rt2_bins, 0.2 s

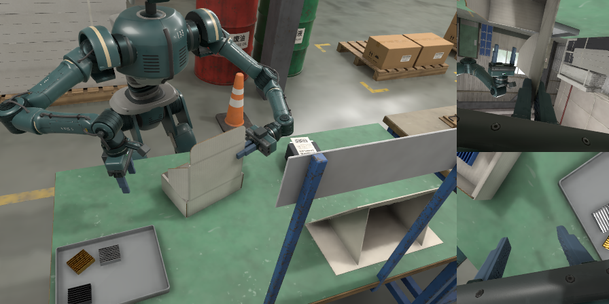R 420 -312 928, 7 13 -99, 78 -62 -3, 69. L 537 18 962, -1 -99 -17, 100 -2 3, 7. Base. Camera 1131 -572 1679, -56 51 -65, 62 78 9

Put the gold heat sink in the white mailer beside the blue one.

0 138 94 126 125 129 104 94 128 128 128 128 128 128 254 128 128 128
